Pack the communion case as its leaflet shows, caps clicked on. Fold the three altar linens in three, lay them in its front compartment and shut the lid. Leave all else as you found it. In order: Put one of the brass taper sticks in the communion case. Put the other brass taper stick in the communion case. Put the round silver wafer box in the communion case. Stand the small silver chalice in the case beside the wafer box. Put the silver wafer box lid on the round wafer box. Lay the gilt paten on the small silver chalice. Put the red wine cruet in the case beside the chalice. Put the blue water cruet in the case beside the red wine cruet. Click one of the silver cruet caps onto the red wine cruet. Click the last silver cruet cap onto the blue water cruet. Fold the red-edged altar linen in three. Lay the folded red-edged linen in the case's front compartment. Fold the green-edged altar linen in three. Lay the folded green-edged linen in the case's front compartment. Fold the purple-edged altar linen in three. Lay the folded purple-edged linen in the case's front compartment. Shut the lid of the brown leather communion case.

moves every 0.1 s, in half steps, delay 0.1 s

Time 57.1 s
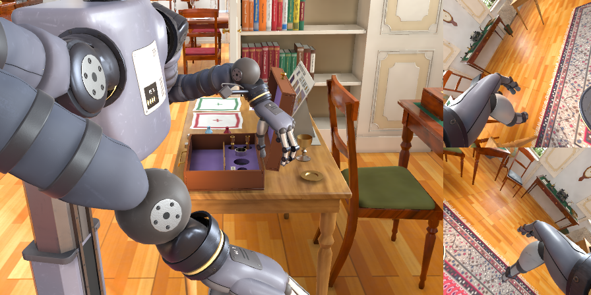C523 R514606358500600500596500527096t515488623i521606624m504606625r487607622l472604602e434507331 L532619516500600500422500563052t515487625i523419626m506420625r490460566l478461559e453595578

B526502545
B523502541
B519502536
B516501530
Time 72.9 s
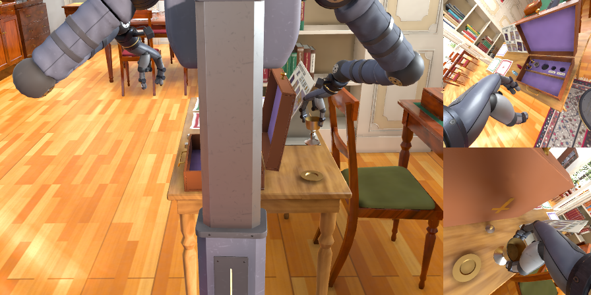C523 R580640632500600501436499576052t515510624i524577626m506579625r490542556l478542551e622573540 L445593598500600500443500418052t515487625i523419626m506420625r490460566l478461559e388569515

R513506412
R511506412
R507506414
R503508414498502500500
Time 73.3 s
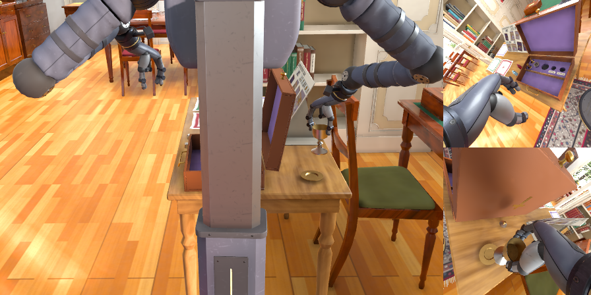C523 R582641612500600501435499576052t515510624i524577626m506579625r490542556l478542551e630566526 L445593598500600500443500418052t515487625i523419626m506420625r490460566l478461559e388569515

R497506414
R489506412500502500500
R483508414500504500500
R479508414498506500500
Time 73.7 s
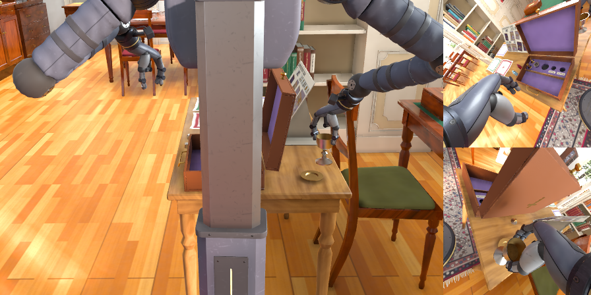C523 R581642593500600501437499578052t515510624i524577626m506579625r490542556l478542551e634559513 L445593598500600500443500418052t515487625i523419626m506420625r490460566l478461559e388569515

R477508416498506500500
R473508418500506500500
R467508426500510500500
R463506438500512498500
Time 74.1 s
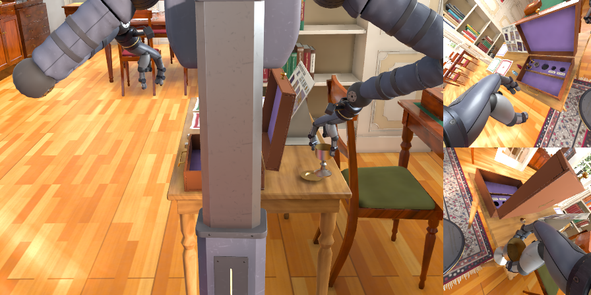C523 R575644575499600500441499581052t515510624i524577626m506579625r490542556l478542551e630558498 L445593598500600500443500418052t515487625i523419626m506420625r490460566l478461559e388569515

R457506453500516498500
R450504465500520500500
R444504477500526500500
R438502487498528500500
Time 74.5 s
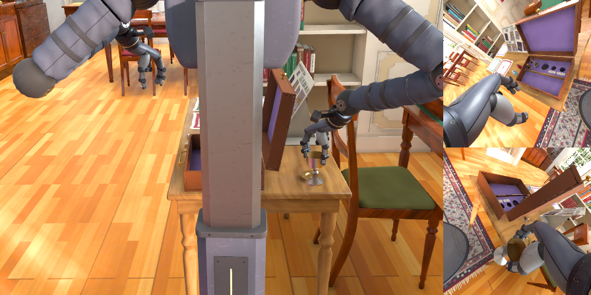C523 R565644565500600500453499588052t515510624i524577626m506579625r490542556l478542551e613567481 L445593598500600500443500418052t515487625i523419626m506420625r490460566l478461559e388569515

R434502493498530500500t499518498r500501500
R434502497500530498500
R436502497500528498500e361526454
R442500497500526500500
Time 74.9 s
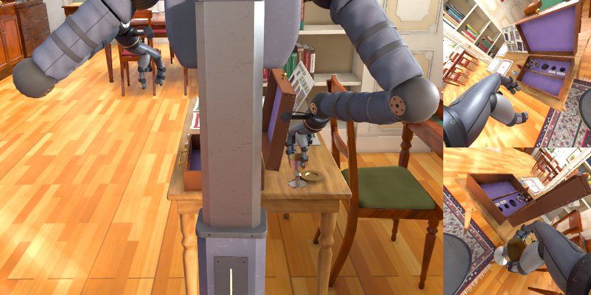C523 R551644564500600500474500597052t514510624i524577626m506579625r490543556l478542551e584575469 L444593598500600500443500418052t515487625i523419626m506420625r490460566l478461559e388569515

R454500499500522500500e410504479
R464502498500516500500e448502491
R476502500500510500500e474500496
R488502500500506500500e490500498
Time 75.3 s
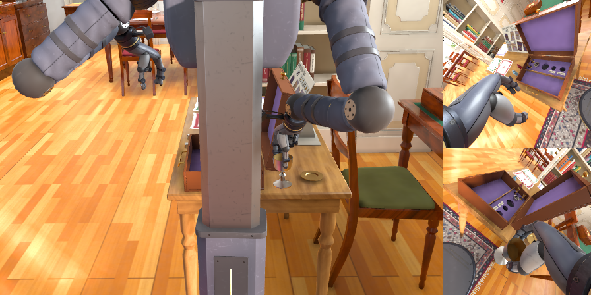C523 R541644563500600500489500599052t514510624i524577626m506579625r490543556l478542551e570576467 L444593598500600500443500418052t515487625i523419626m506420625r490460566l478461559e388569515

R494502500e498500498
Rt502518498
hold
hold
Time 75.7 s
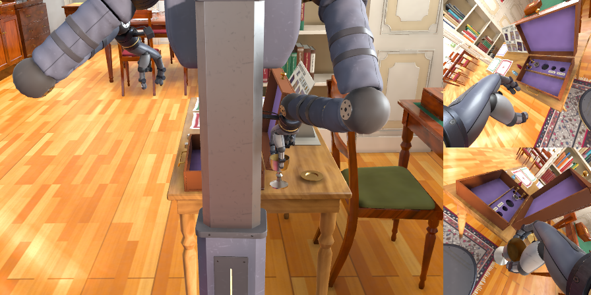C523 R540644563500600500491500600052t514510624i524577626m506579625r490543556l478542551e570577467 L444593598500600500443500418052t515487625i523419626m506420625r490460566l478461559e388569515

B500500501
B500500511
B500500528
B500500545
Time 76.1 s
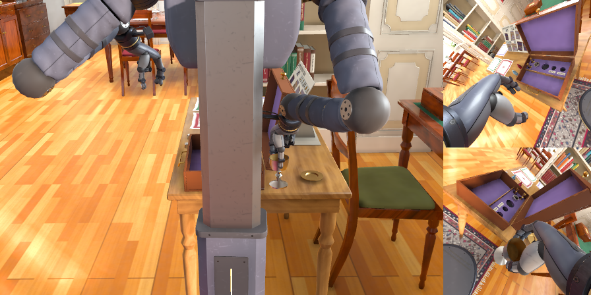C523 R539644564500600500488500599052t515510624i524577626m506579625r490543556l478542551e571576469 L443593597500600500445500417052t515487625i523419626m506420625r490460566l478461559e388569511

L496502498 B500500554
B500500554
B500500544
B500500528
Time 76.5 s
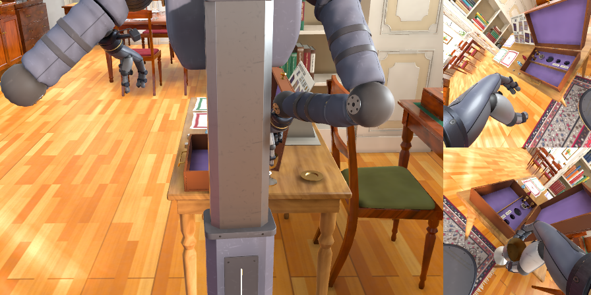C523 R530644569500600500473500596052t515510624i524577626m506579625r490543556l478542551e577577480 L429593586500600500458500409052t515487625i523419626m506420625r490460566l478461559e390569493

hold
L504502502
hold
hold
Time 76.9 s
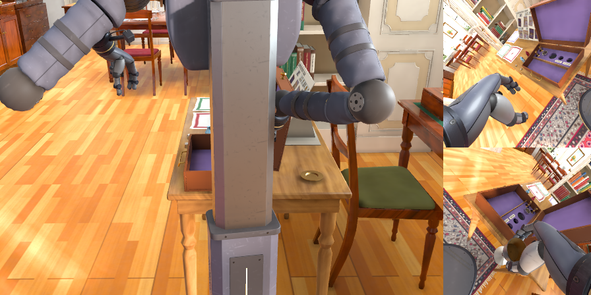C523 R528644570500600500470500595052t515510624i524577626m506578625r490543556l478542551e577577481 L428593583500600500461500408052t515487625i523419626m506420625r490460566l478461559e390569491

hold
hold
Re526502514
Re556508533
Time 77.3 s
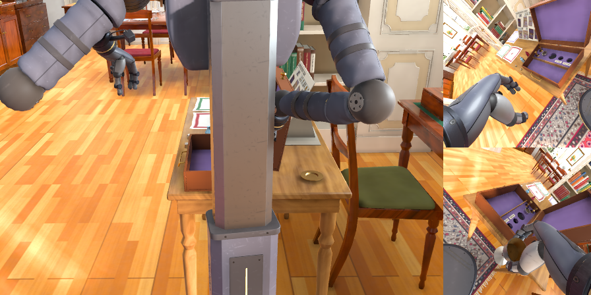C523 R528644569500600500470500595052t515510624i524577626m506578625r490543556l478542551e580577482 L428593583500600500461500408052t515487625i523419626m506420625r490460566l478461559e390569491

Re569510547
Re569510553
Re567508559
Re565506565
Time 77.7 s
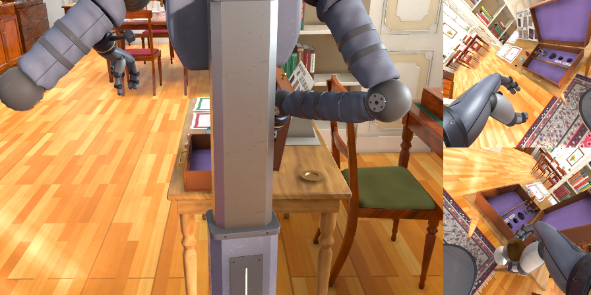C523 R528644569500600500470500595052t515510624i524577626m506578625r490543556l478542551e594579494 L428593583500600500461500408052t515487625i523419626m506420625r490460566l478461559e390569491

Re559504569
Re553502573
R500502502e549500575
Re543498577
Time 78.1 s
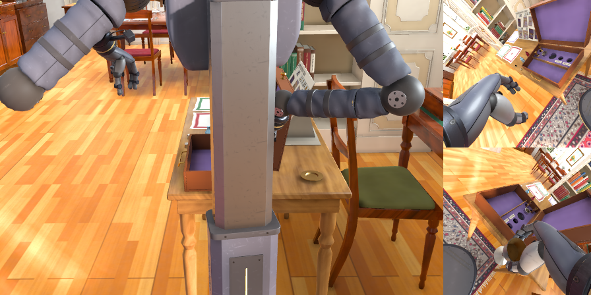C523 R528644569500600500470500595052t515510624i524577626m506578625r490543556l478542551e606580509 L428593583500600500461500408052t515487625i523419626m506420625r490460566l478461559e390569491

Re537498578
Re531496576
R498500500e525494576
Re521494576
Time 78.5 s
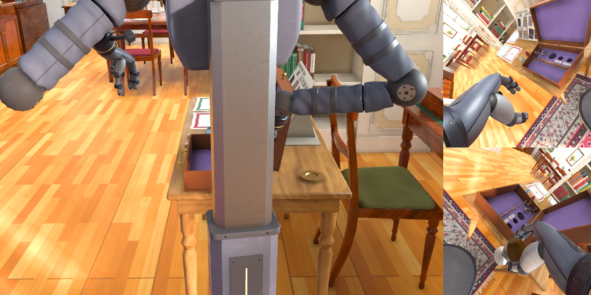C523 R528644570500600500470500595052t515510624i524577626m506578625r490543556l478542551e612579526 L428593583500600500461500408052t515487625i523419626m506420625r490460566l478461559e390569491

Re515492574
Re511492572
Re507490572
Re503490570
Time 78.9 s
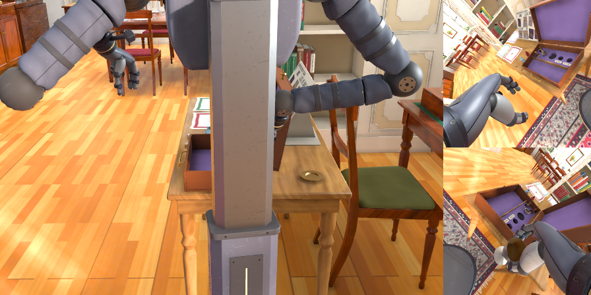C523 R528644570500600500470500595052t515510624i524577626m506578625r490543556l478542551e614578542 L428593583500600500461500408052t515487625i523419626m506420625r490460566l478461559e390569491

Re499488568
Re495488568
Re493488568
R500502500500500500500e491490560
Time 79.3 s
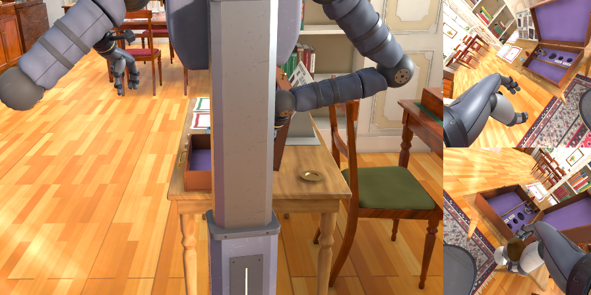C523 R528644570500600500470500595052t515510624i524577626m506578625r490543556l478542551e613576556 L428593583500600500461500408052t515487625i523419626m506420625r490460566l478461559e390569491

R496500502500502500500e490494536
R494500504500504500500e490502512
R490502504500508500500
R484502508500512500500
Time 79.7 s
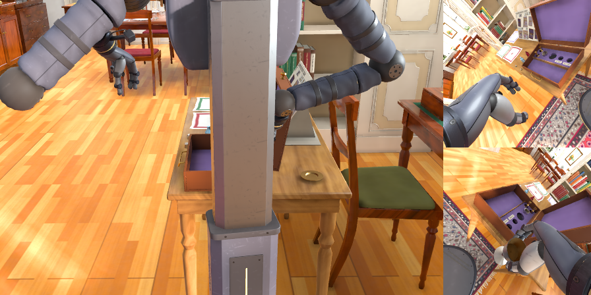C523 R527644570500600500473500596052t515510624i524577626m506578625r490543556l478542551e611576561 L428593583500600500461500408052t515487625i523419626m506420625r490460566l478461559e390569491

R476500512500516500500
R472498516500520500500
R468500518500524500500
R466500518500526500500
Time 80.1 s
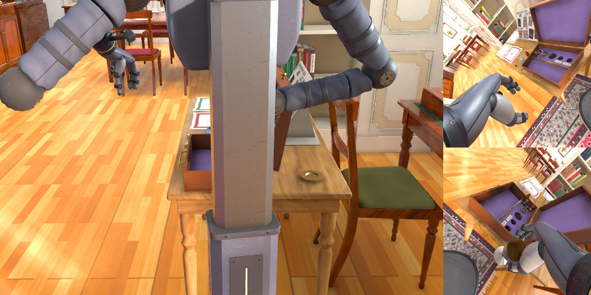C523 R522644573500600500486500599052t515510624i524577626m506578625r490543556l478542551e603582560 L428593583500600500461500408052t515487625i523419626m506420625r490460566l478461559e390569491

R466498518500526500500
R466498518500526498500e448528503
R466500520500526498500e446526503
R468500520500526500500e448524499
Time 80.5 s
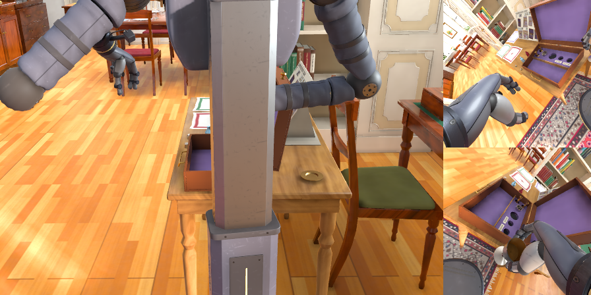C523 R515643577500600500506500600052t515510624i524577626m506578625r490543556l478542551e592589560 L428593583500600500461500408052t515487625i523419626m506420625r490460566l478461559e390569491

R470500522500526500500e450522499
R472500524500526500500e452518499
R478500530500526500500e456514501
R484500534500526500500e462510502
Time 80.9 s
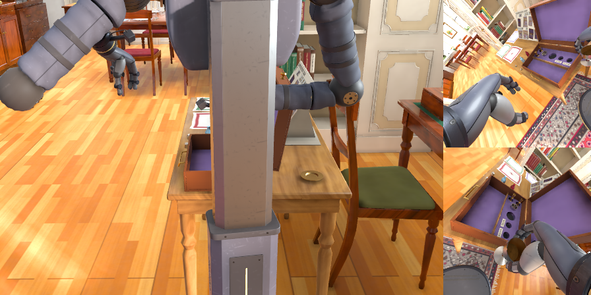C523 R508643583500600499526501597052t515510624i524577626m506578625r490543556l478542551e582593559 L428593583500600500461500408052t515487625i523419626m506420625r490460566l478461559e390569491

R488500538502526500500e464508506
R493502542502526500500
R495502544500526500500
R495502544500526500500
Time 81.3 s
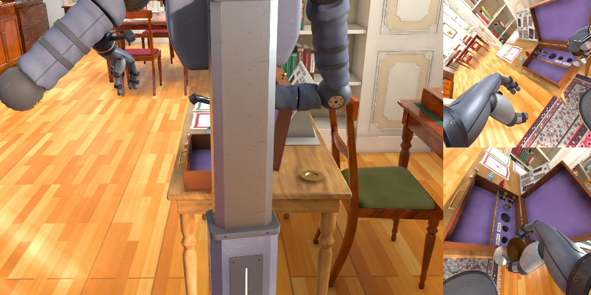C523 R506643592500600500545500589052t515510624i524577626m506578625r490543556l478542551e574595560 L428593583500600500461500408052t515487625i523419626m506420625r490460566l478461559e390569491

R495502542500526500500
R493500542500526500500
R493500544500526500500
R495502544500526500500e466496518
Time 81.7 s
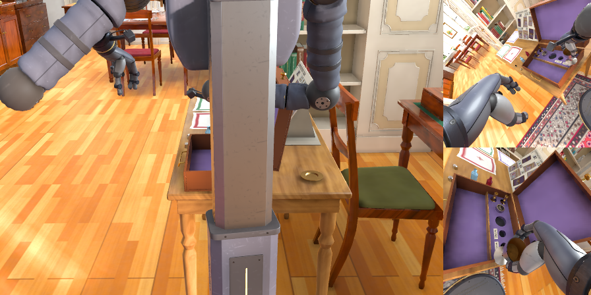C523 R505643601500600499562501579052t515510624i524577626m506578625r490543556l478542551e566595562 L428593583500600500461500408052t515487625i523419626m506420625r490460566l478461559e390569491

R499502540500526500500e468494522
R501502540502526498500e472492526
R502502538502526500500e474492522
R506502536500526500500
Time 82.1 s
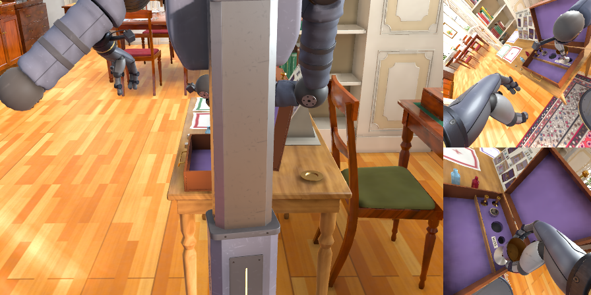C523 R504643610500600500576500565052t515510624i524577626m506578625r490543556l478542551e560594567 L428593583500600500461500408052t515487625i523419626m506420625r490460566l478461559e390569491

R508502534500526500500
R510502536500526500500
R510502536500524500500
R512504534500526500500
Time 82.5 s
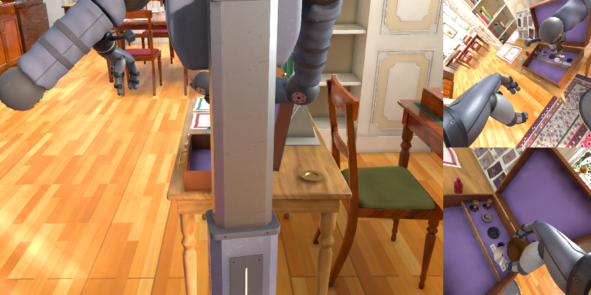C523 R506643618500600500588500548052t515510624i524577626m506578625r490543556l478542551e555593569 L428593583500600500461500408052t515487625i523419626m506420625r490460566l478461559e390569491

R510504534500526500500
R510502534500526500500
R510502534500526500500t500519498i500490498
R512502534502526500500e480486526
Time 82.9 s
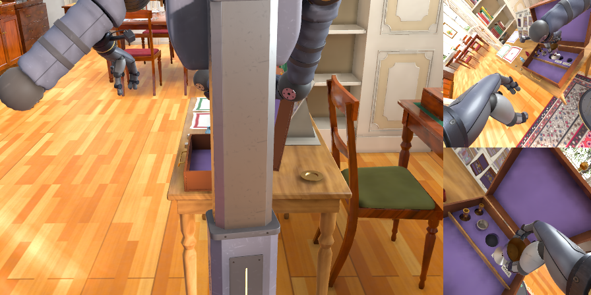C523 R509644626500600499595500530052t515510624i524577626m506578625r490543556l478542551e549590573 L428593583500600500461500408052t515487625i523419626m506420625r490460566l478461559e390569491

R510502534502526500500e486480534
R512504534500524500500e486476538
R512506534500524500500e488474538
R512512530500522500500e490476536
